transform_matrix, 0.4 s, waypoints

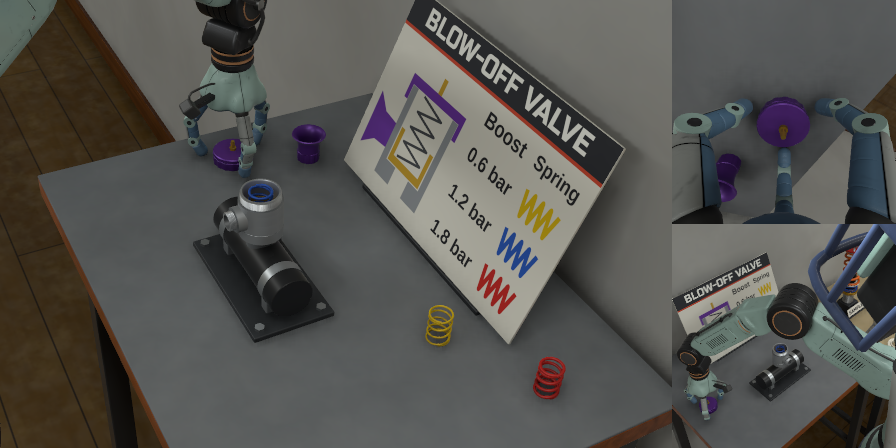R 532 238 15, -1 0 -100, 18 98 0, 79, tips 0 -48 146, 41 24 147, -41 24 146. Base. Camera -30 -819 857, 45 63 -63, 83 -55 5
matrix: -0.984 0.176 -0.011 0.532 0.176 0.984 -0.001 0.238 0.010 -0.003 -1.000 0.015; gripper: 0.079; thumb: 0.000 -0.048 0.146; index: 0.041 0.024 0.147; middle: -0.041 0.024 0.146
base: 0.000 0.000 0.000

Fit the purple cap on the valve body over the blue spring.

matrix: -0.984 0.176 -0.007 0.530 0.176 0.984 0.000 0.236 0.007 -0.001 -1.000 0.016; gripper: 0.056; thumb: 0.000 -0.035 0.146; index: 0.030 0.018 0.147; middle: -0.031 0.018 0.146
